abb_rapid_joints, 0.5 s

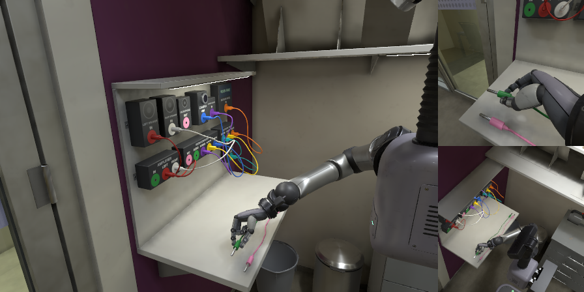R joints 30 66 121 127 31 28 -92, 432 -41 54, 3 72 -69, 100 1 5, 2, tips 12 29 105, 14 50 106, 5 37 55, -8 35 49. Torso joints 801. Base. Camera 192 539 534, 43 -85 -30, -90 -44 -4
MoveAbsJ [30.0,65.5,121.0,126.8,30.9,27.7,-91.5], vmax, fine, tool0;
g_MoveTo 2.3;
Set_thumb [12.5,28.8,105.0];
Set_index [13.6,50.4,106.4];
Set_middle [5.2,36.9,55.2];
Set_ring [-8.3,35.5,49.0];
Set_torso [801.4];
Set_base [0.0,0.0,0.0];

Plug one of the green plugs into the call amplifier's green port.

MoveAbsJ [28.0,52.2,125.8,133.7,-1.7,56.9,-82.3], vmax, fine, tool0;
g_MoveTo 0.0;
Set_thumb [14.1,38.4,102.1];
Set_index [14.9,40.4,103.3];
Set_middle [5.2,37.8,54.2];
Set_ring [-8.3,35.6,48.8];
Set_base [0.0,-0.2,0.0];
